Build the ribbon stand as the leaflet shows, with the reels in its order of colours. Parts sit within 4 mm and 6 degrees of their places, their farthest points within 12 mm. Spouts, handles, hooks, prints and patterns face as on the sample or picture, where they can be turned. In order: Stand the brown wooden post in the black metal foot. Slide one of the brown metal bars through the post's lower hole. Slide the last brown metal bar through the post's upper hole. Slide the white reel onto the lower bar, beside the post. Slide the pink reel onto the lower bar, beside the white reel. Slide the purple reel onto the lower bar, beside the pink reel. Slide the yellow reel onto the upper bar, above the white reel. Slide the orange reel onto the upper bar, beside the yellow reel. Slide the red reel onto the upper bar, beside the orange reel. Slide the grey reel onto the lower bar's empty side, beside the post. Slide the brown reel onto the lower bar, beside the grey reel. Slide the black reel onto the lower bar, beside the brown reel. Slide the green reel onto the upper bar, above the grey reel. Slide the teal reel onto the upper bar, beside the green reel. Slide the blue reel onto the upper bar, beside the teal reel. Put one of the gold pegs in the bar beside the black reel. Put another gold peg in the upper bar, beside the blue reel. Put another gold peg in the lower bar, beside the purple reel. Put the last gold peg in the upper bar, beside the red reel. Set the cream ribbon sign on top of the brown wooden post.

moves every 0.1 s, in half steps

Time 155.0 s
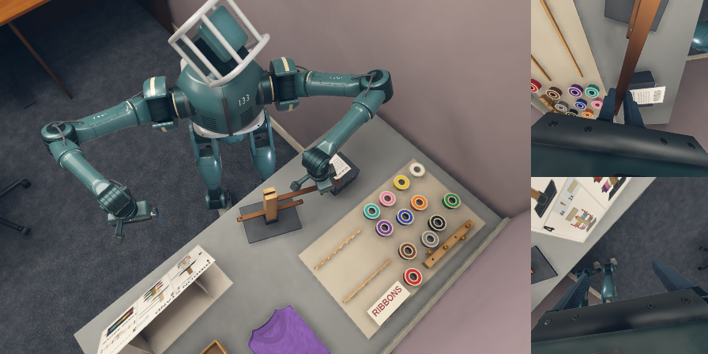C566 R401769330501600500402501480110e347725380 L545773365524597509470499596016e579714418

L494500499
L488500496
L481498493
L476498492
L470500491
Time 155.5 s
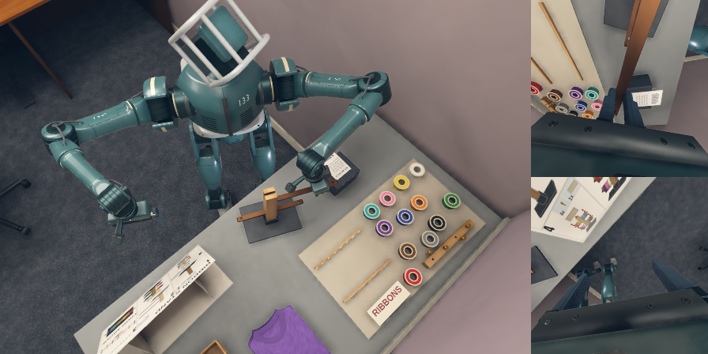C566 R401769330501600500402501480110e347725380 L541773364525597509470499595016e577713415

L467500491
L462500490
L458500487498500501500e472484473
L454500485
L452498486
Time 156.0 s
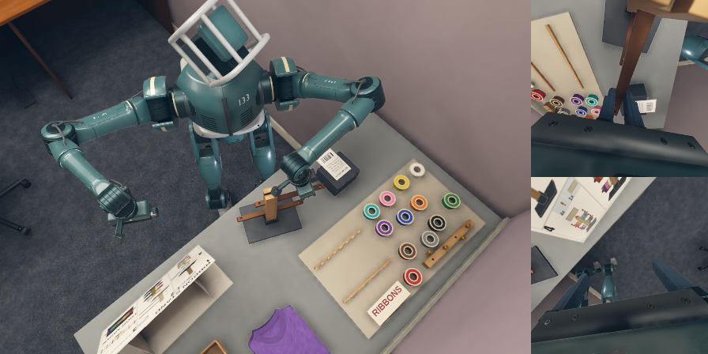C566 R401769330501600500402501480110e347725380 L530773360525597508470499595016e570710408

L451500485
L453500484
L455500487
L459498489
L467500491
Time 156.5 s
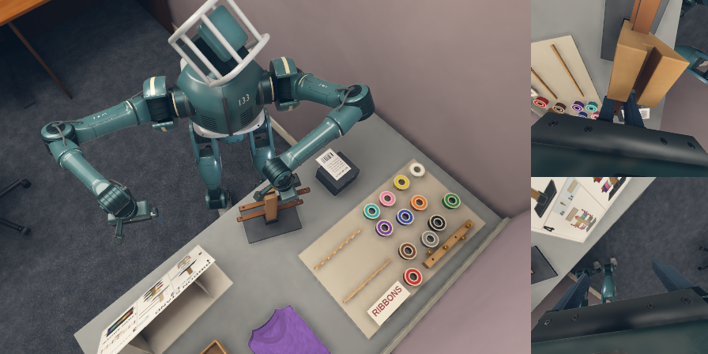C566 R401769330501600500402501480110e347725380 L518772357525597508470499595016e561708400

L476500492
L485500496
L493500497
hold
hold
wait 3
